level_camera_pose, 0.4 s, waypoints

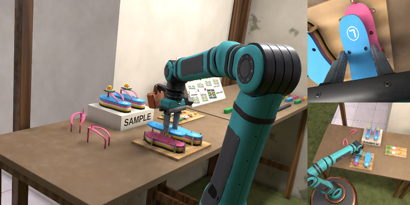R 113 441 1361, 0 100 1, -65 1 -76, 45. Camera 526, 3 25 97, 99 -11 0
R528610590500600501435501424045

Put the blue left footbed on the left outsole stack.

R528612586501600500438500421041
